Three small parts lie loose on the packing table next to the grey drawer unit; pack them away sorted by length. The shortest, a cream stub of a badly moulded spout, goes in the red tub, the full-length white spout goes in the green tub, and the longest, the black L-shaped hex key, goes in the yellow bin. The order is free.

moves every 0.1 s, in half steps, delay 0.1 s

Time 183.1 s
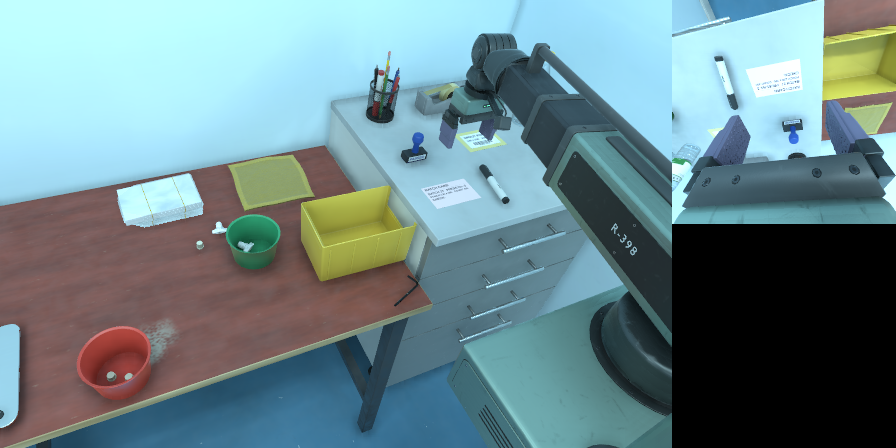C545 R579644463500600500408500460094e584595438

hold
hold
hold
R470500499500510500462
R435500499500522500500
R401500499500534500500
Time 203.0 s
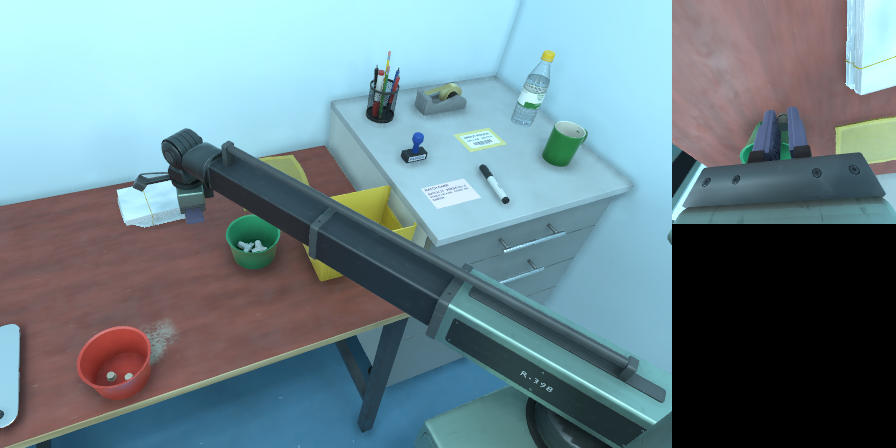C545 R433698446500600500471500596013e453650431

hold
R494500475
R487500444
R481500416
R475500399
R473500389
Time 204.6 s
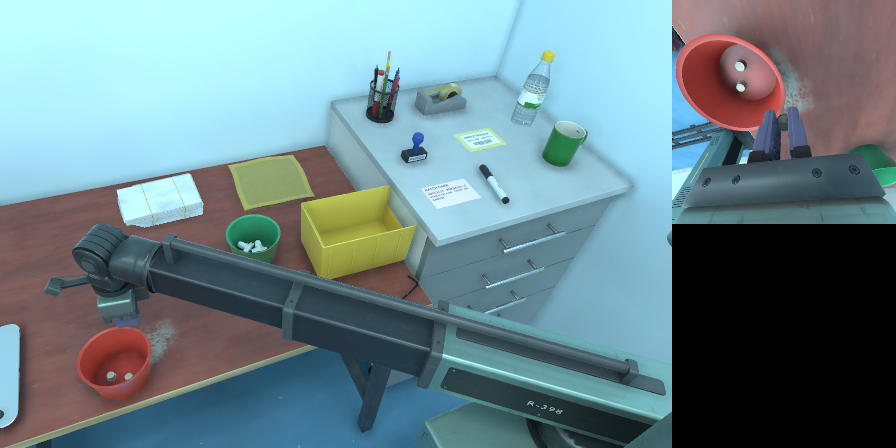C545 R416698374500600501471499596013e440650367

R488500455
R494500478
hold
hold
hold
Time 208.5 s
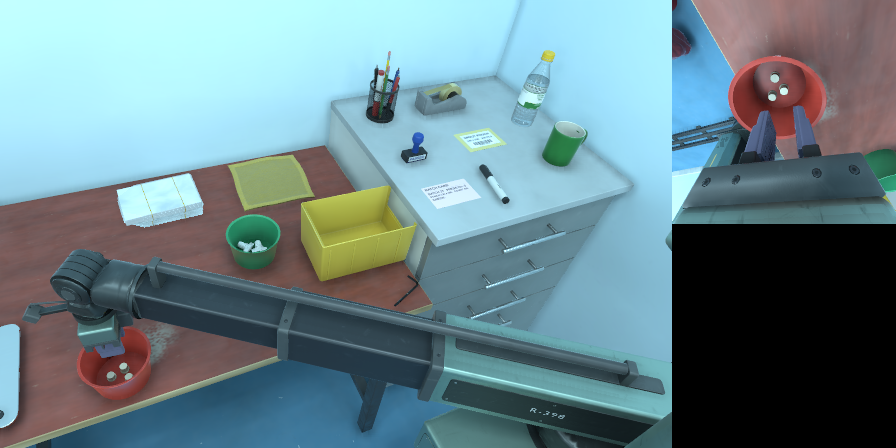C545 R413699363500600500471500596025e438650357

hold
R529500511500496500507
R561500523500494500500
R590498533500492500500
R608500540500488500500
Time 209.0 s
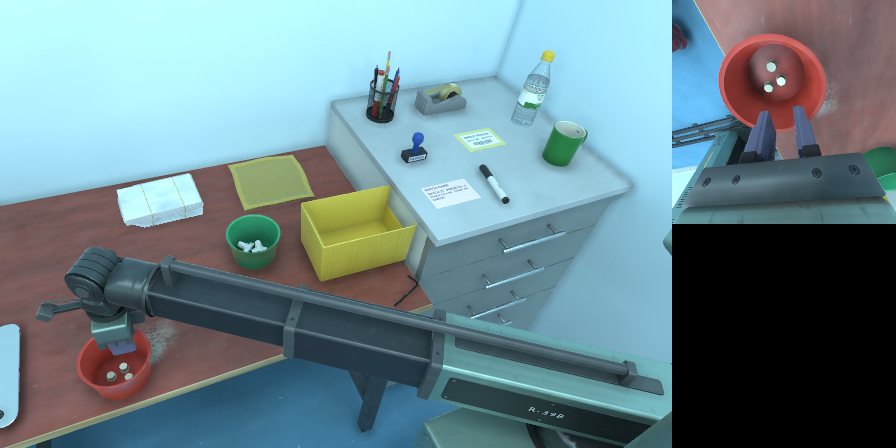C545 R420699365500600500469500595030e445651360

R620498542500488500500
R620500542500488500500
R618500541501486499500
R620500542500486497500
R620500542499488499500
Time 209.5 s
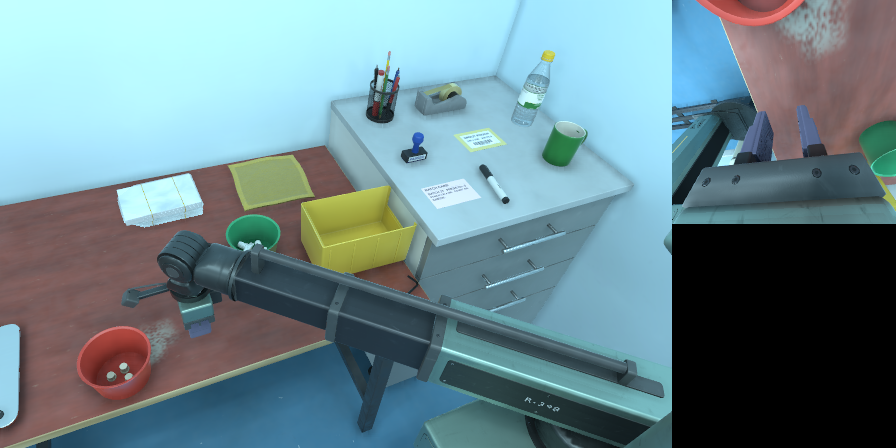C545 R452699377499600500458499591032e476650368

R618500544500488500500
R618500544501488499500
R618500544501488499500
R618500544501488499500
R620500542501488499500
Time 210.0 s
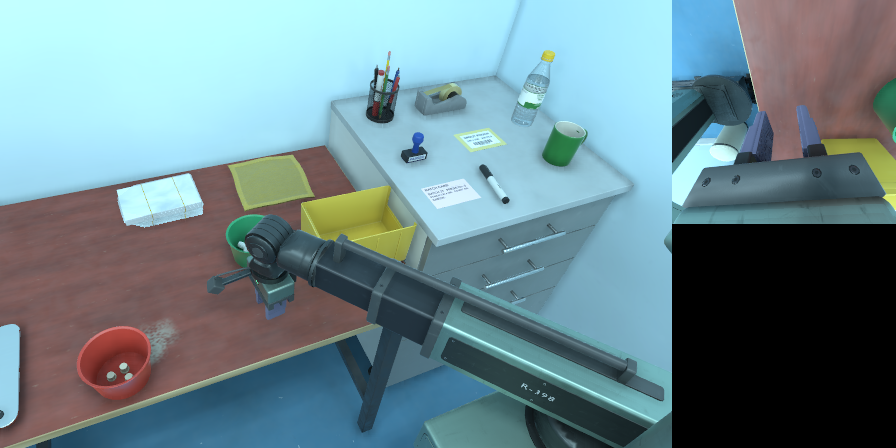C545 R485699389499600500447500585032e507650377

R620500542501488499500
R620500545500488497500
R620500545500488497500
R618500544500486500500
R618500544500486500500
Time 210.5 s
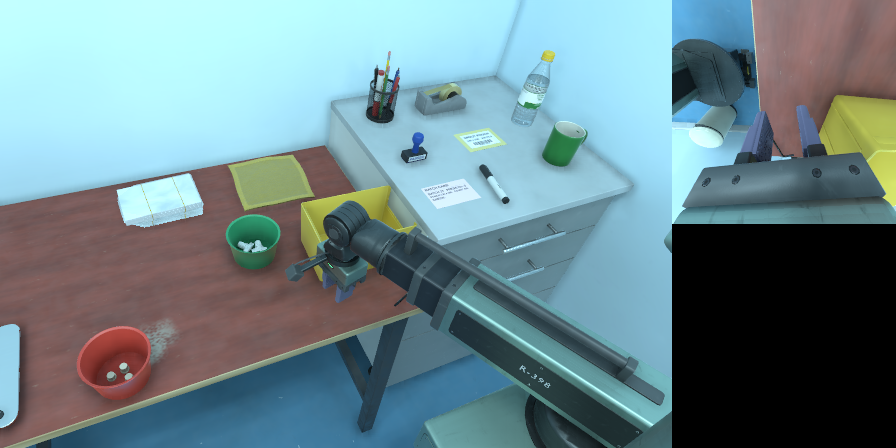C545 R518699401500600500438500578032e537650384

R618500544501488499500
R610500541503490497500
R596500536501490499500
R573500528500492497500
R550500520500496497500
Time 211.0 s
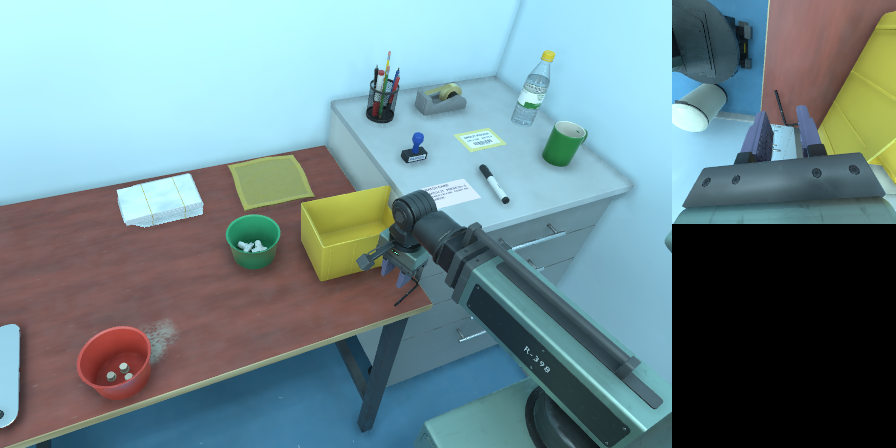C545 R548699412499600500429499570032e563650391

R523500511501498499500
hold
R500500503
hold
hold
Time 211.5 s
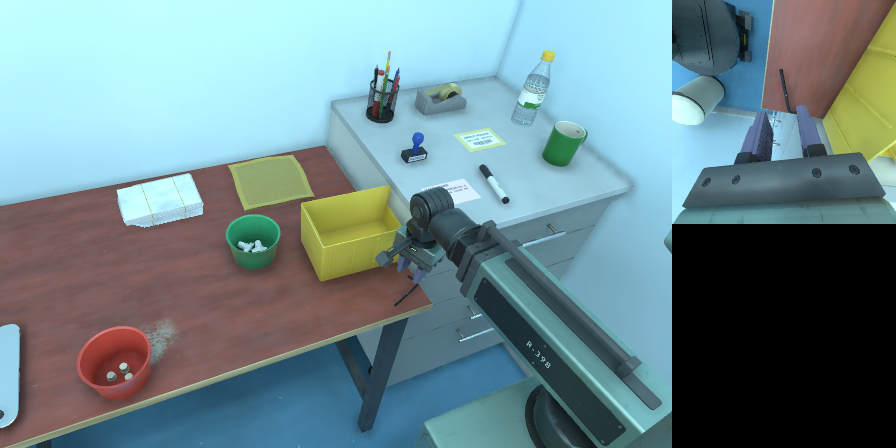C545 R555699414500600500427500569032e568650392

hold
R500504500
R500516500e500516500
R500532500e500532500
R500546500e500540500
R500554500e500544500
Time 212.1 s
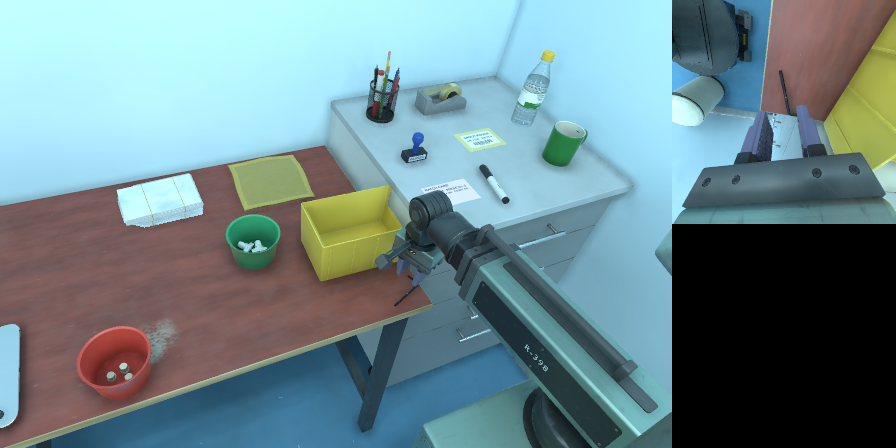C545 R555703414500600500427500569032e567654392

R500556500e500544500
R500556500e500542500
R500556500e500542500
R500556500e500542500
R500550500e500542500
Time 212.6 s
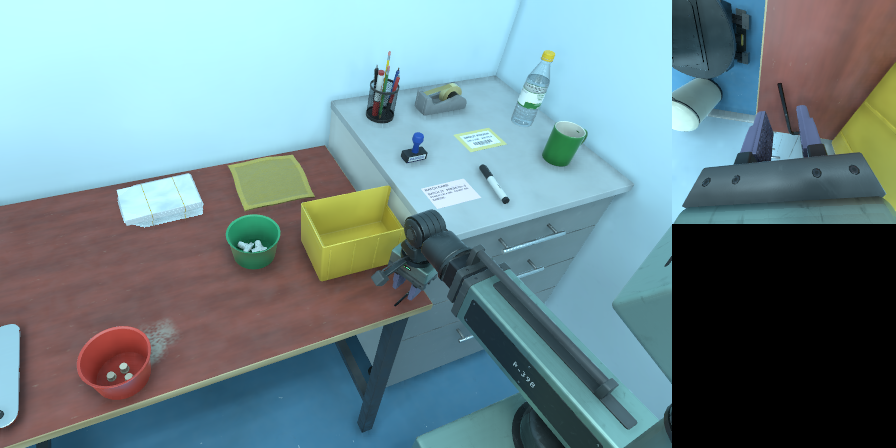C545 R555715414500600500427500569032e567667392

R500536500e500536500
hold
R500502500
hold
hold
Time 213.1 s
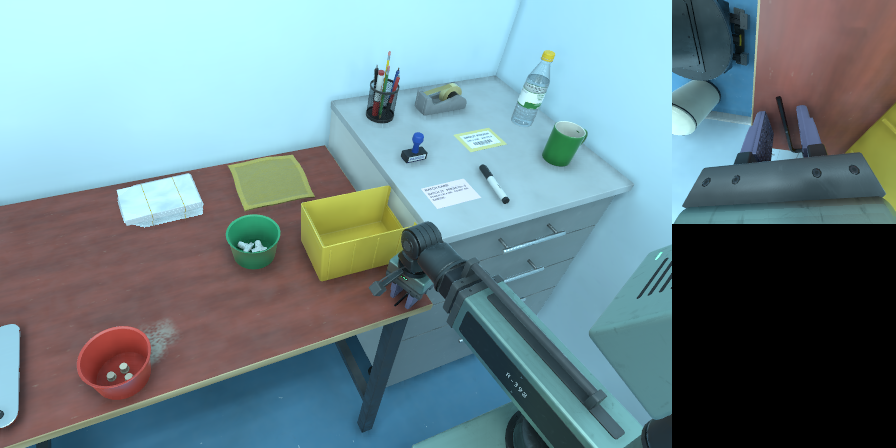C545 R555722414500600500427500569032e567674392

R500502500500500500468
hold
hold
hold
hold
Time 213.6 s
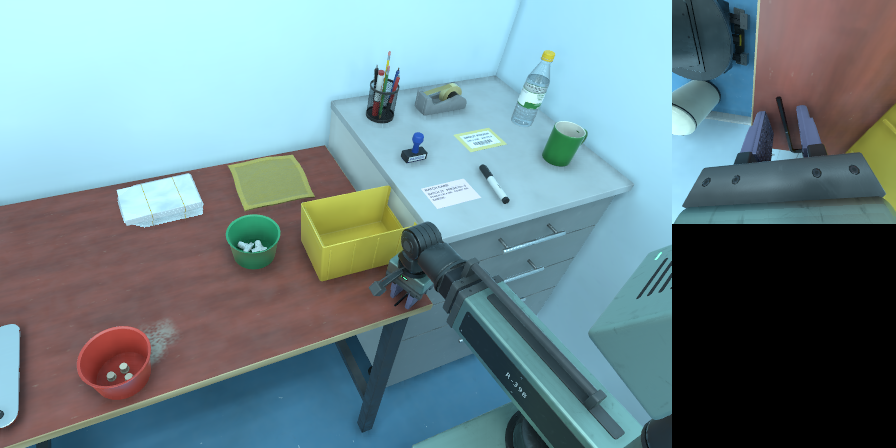C545 R555723414500600500427500569027e567674392

hold
hold
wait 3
R500498500
R500492500e500492500
R500482500e500482500
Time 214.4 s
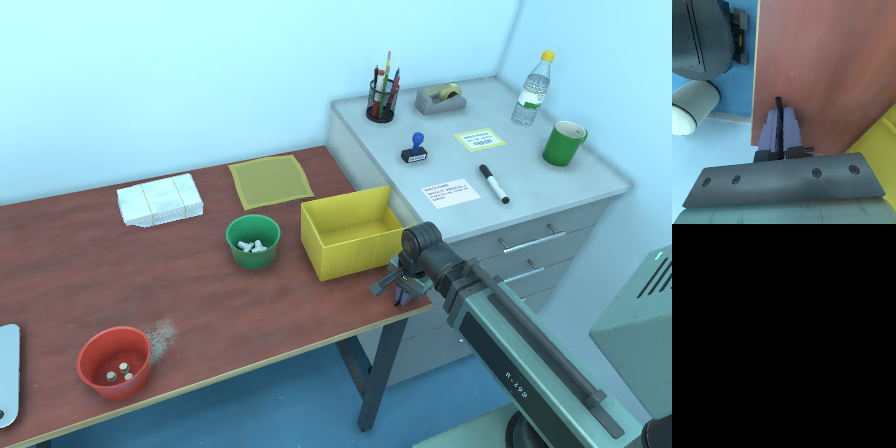C545 R555722414500600500427500569005e567674392

R500470500e500470500
R500458500e500462500
R500448500e500456500
R500442500e500456500
R500442500e500456500
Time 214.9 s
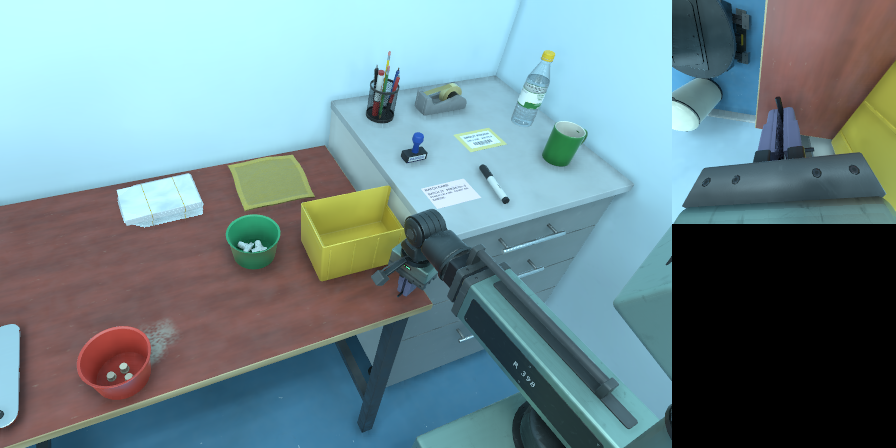C545 R555714414500600500427500569005e567665392

R500444500e500458500
R500442500e500458500
R500444500e500458500
R500442500e500458500
R500444500e500458500
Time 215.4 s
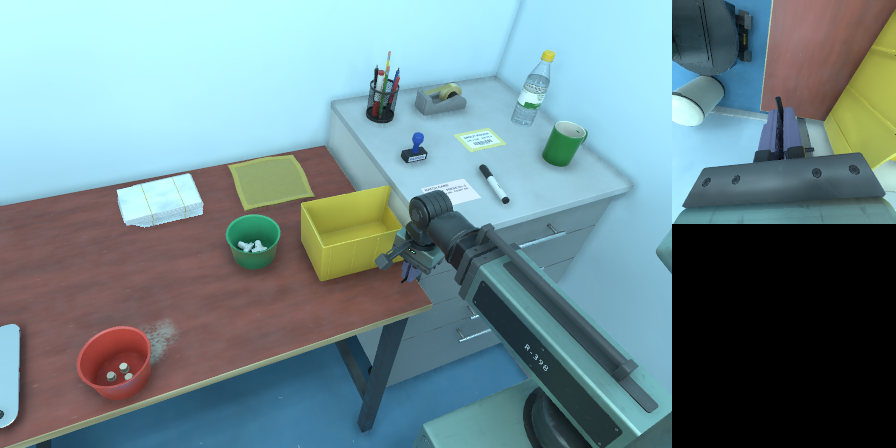C545 R555700414500600500427500569005e567652392

R500444500e500458500
R500444500e500458500
R500444500e500458500
R500444500e500458500
R500448500e500458500
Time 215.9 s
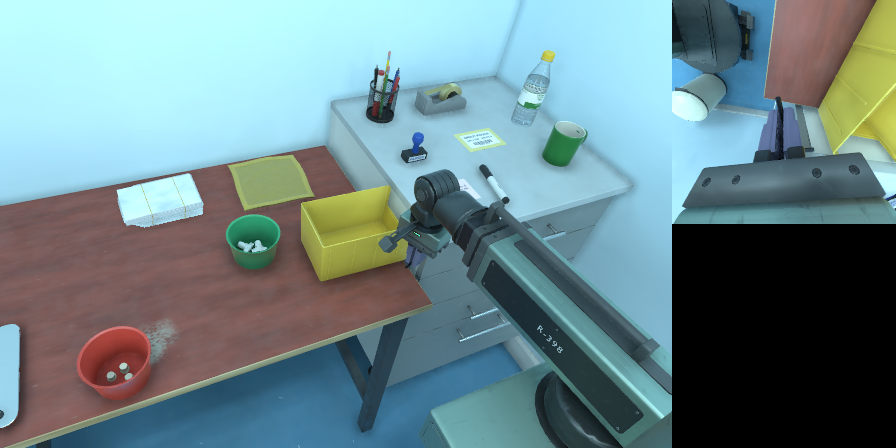C545 R555687414500600500427500569005e567640392

R500458500e500458500
R500472500e500472500
hold
hold
hold
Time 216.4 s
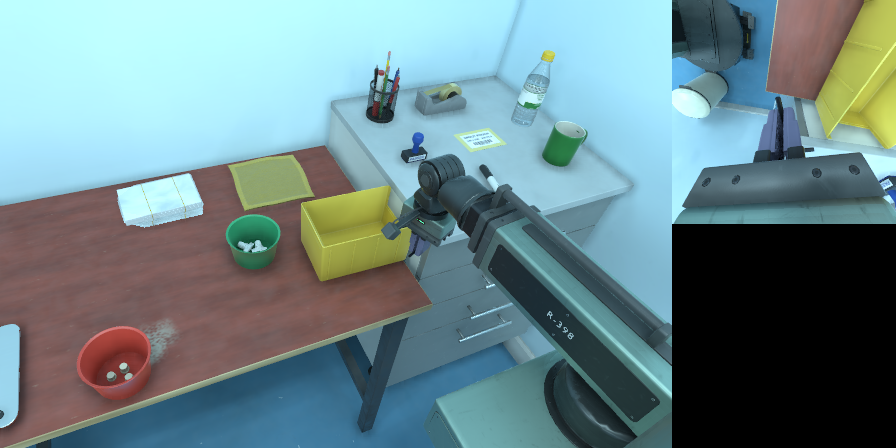C545 R555680414500600500427500569005e567631392

hold
R485500522500506500500
R471500547500516500500
R459500572500524500500
R451500586500528500500
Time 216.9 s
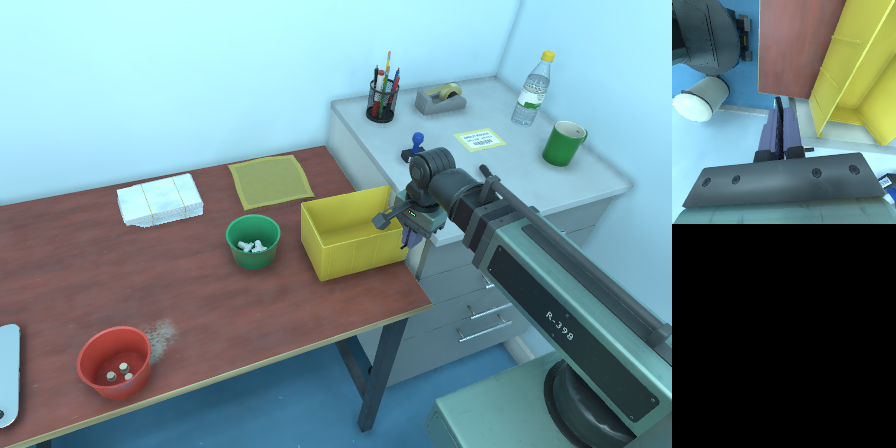C545 R551680421500600500433500574005e564631398

R444500593500528500500
R444500593500528500500
R448500586501528501500
R455500576503524500500
R467500557503518500500
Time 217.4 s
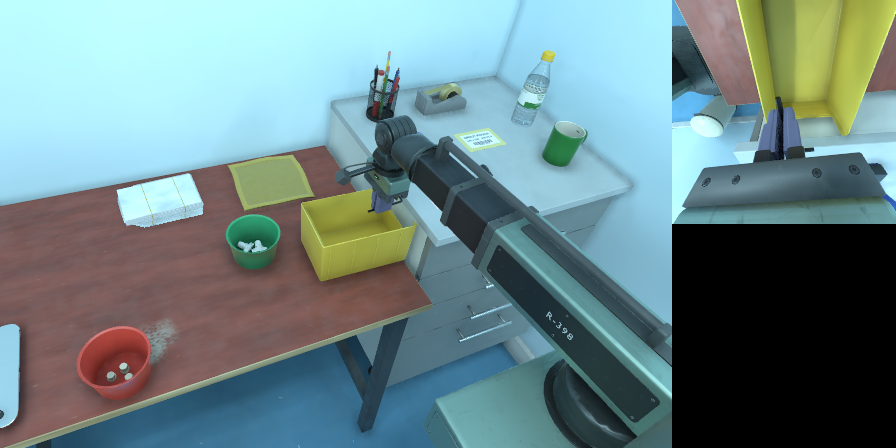C545 R538680444500600499454500589005e550631422

R478500537500512500500
R489500517500506500500
hold
hold
hold
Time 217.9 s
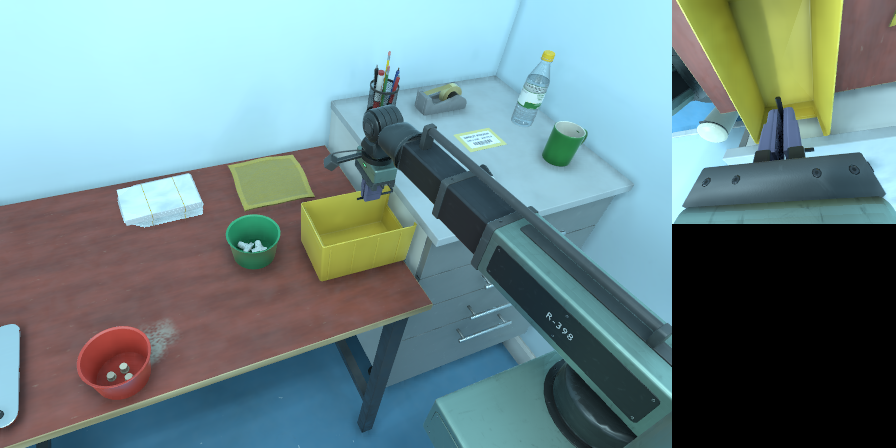C545 R532680453500600500463500593005e544631431

hold
R500506500e501506501
R500518500e501518501
R500530500e501530501
R500542500e501538501
R500552500e501542501
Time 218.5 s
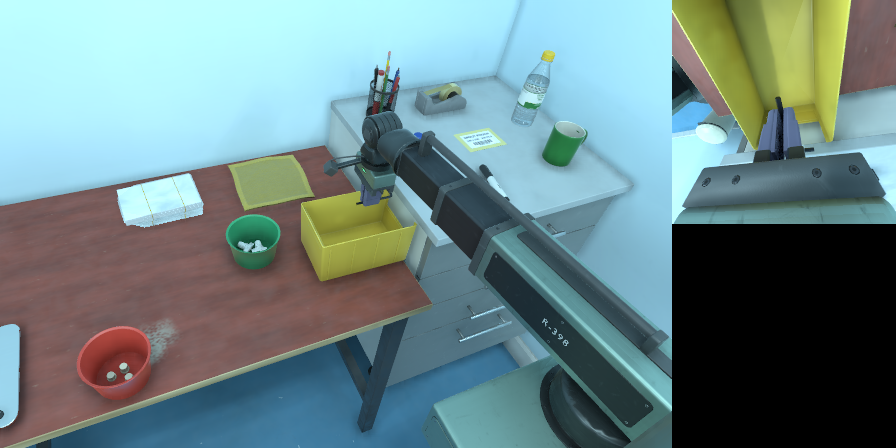C545 R532685453500600500463500593005e544635431

R500558500e501544501
R500556500e501544501
R500556500e501542501
R500554500e501542501
R500556500e500542500
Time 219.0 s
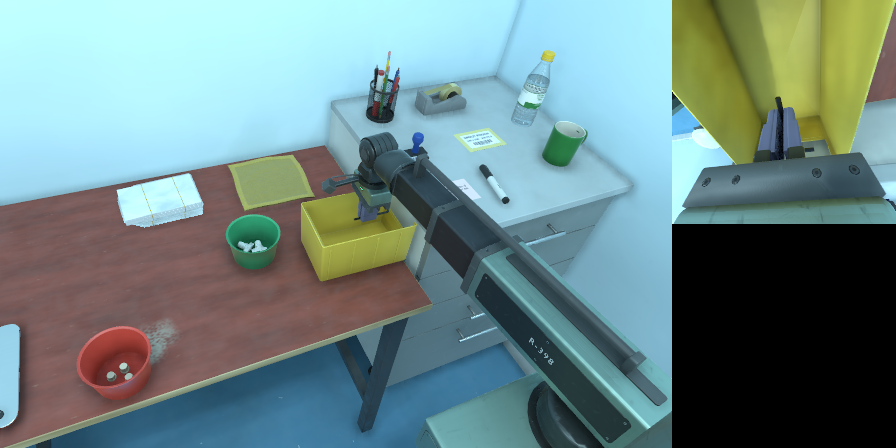C545 R532698453500600500463500593005e544648431

R500558500e500542500
R500554500e500542500
R500556500e501542501
R500554500e501542501
R500554500e500542500
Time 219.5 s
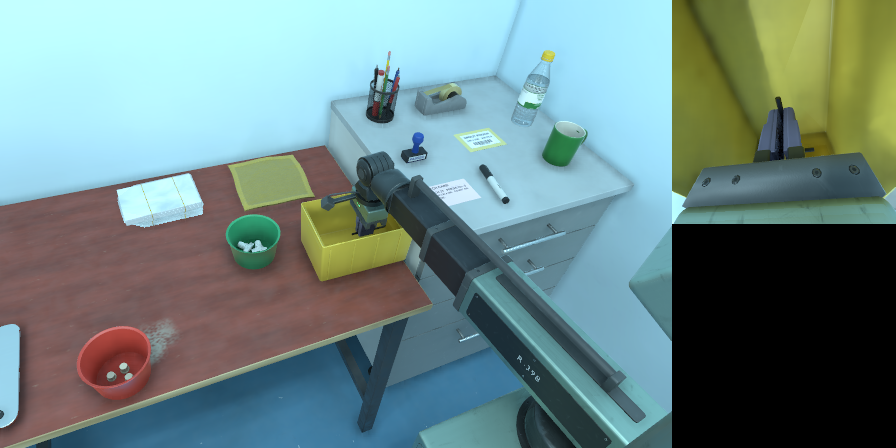C545 R532710453500600500463500593005e544660431

R500552500e500542500
R500546500e500542500
R500534500e500534500
R500516500e501516501
hold
